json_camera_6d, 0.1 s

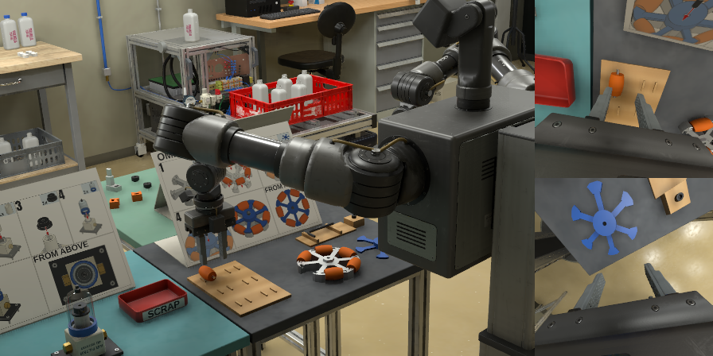R 365 48 1985, 5 94 34, -34 -31 89, 70. L -128 185 1820, 5 94 34, 85 -22 48, 42. Base. Camera 1697, -5 -94 -34
{"right": {"position": [0.365, 0.048, 1.985], "rotation": [-0.940, 0.159, -0.302, -0.337, -0.309, 0.889], "gripper": 0.070}, "left": {"position": [-0.128, 0.185, 1.820], "rotation": [-0.525, -0.269, 0.807, 0.849, -0.220, 0.480], "gripper": 0.042}, "base": [0.000, 0.000, 0.000]}

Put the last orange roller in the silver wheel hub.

{"right": {"position": [0.365, 0.048, 1.985], "rotation": [-0.940, 0.159, -0.302, -0.337, -0.308, 0.889], "gripper": 0.070}, "left": {"position": [-0.142, 0.190, 1.817], "rotation": [-0.578, -0.253, 0.776, 0.815, -0.237, 0.529], "gripper": 0.042}, "base": [0.000, 0.000, 0.000]}
